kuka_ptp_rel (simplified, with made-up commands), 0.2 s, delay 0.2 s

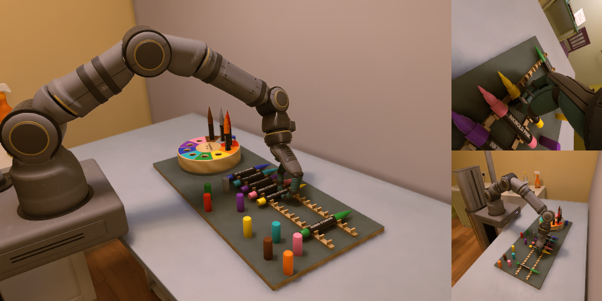R joints 14 55 5 71 144 -63 -87, 535 -167 32, -18 19 -97, 0 -98 -19, 12, tips 13 27 104, 18 51 105, 3 51 106. Torso joints 552. Base. Camera 63 -745 474, 44 80 -40, 86 -51 -7

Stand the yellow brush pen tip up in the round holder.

PTP_REL {A1 0.08, A2 -0.86, A3 0.19, A4 0.07, A5 0.14, A6 -0.72, A7 -0.39}
GRIP(0.0)
